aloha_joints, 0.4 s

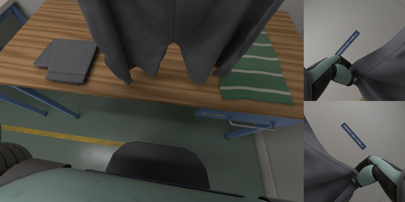R joints 108 64 -31 128 114 -137 120, 438 -135 1299, 58 4 -81, 81 8 58, 0, tips 12 37 102, 14 51 105, 4 50 105. L joints 101 67 -23 128 114 -136 114, 440 167 1299, 58 -4 -81, -81 8 -58, 0, tips 14 -37 102, 15 -50 105, 4 -48 104. Torso joints 204. Base. Head 8 55. Camera 153 9 1302, 41 8 -91, 14 -99 -3
[1.764, 1.175, -0.395, 2.241, 1.987, -2.376, 1.983, 0.00, 0.014, -0.037, 0.102, 0.015, -0.050, 0.105, 0.004, -0.048, 0.104, 1.882, 1.117, -0.534, 2.229, 1.985, -2.396, 2.089, 0.00, 0.012, 0.037, 0.102, 0.014, 0.051, 0.105, 0.004, 0.050, 0.105, 0.204, 0.000, 0.000, 0.000, 0.140, 0.961]

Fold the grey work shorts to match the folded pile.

[1.714, 1.320, -0.203, 2.245, 2.342, -2.317, 1.852, 0.00, 0.017, -0.060, 0.089, 0.017, -0.031, 0.095, 0.004, -0.040, 0.100, 1.996, 1.133, -0.523, 2.236, 2.278, -2.355, 2.099, 0.00, 0.016, 0.060, 0.090, 0.017, 0.030, 0.096, 0.004, 0.040, 0.100, 0.204, 0.000, 0.000, 0.000, 0.141, 0.961]
